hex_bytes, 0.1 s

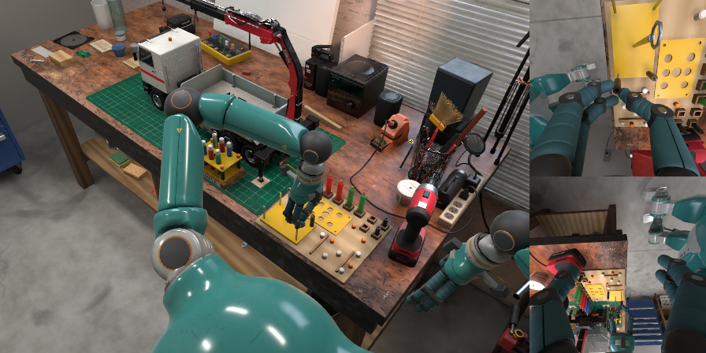R 341 746 478, -25 94 22, -67 0 -74, 110, tips 0 -64 146, 12 63 147, -12 63 147. L 92 806 698, -7 100 1, 74 4 67, 1, tips 0 9 146, 12 -12 147, -12 -5 146. Base. Camera 1735, 0 69 73, 100 0 0

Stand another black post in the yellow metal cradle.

80080080080080080020E8008008008008008008008008007FE80581F806806800FF7800800800800800800800800800800800800
